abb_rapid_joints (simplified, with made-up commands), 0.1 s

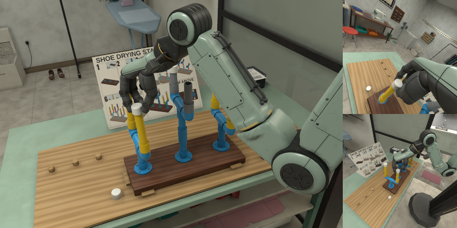R joints -25 9 129 1 -97 3, 517 230 308, 4 7 -100, 92 39 6, 4, tips 15 45 146, 34 79 151, 6 58 144, -13 50 69. Torso joints 825. Base. Camera -79 436 695, 75 -37 -55, -47 -88 -6
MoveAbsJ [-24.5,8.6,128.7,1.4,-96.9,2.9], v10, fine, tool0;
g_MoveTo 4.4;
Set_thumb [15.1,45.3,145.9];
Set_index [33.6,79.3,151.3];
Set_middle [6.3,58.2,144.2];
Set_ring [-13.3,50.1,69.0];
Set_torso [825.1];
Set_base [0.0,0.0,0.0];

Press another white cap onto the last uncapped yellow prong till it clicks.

MoveAbsJ [-24.7,10.2,129.7,1.1,-99.9,2.9], v80, fine, tool0;
g_MoveTo 0.0;
Set_thumb [23.4,74.6,132.9];
Set_index [27.5,52.4,142.0];
Set_middle [6.4,53.7,141.5];
Set_ring [-13.3,50.6,67.9];
Set_base [0.1,0.0,0.0];
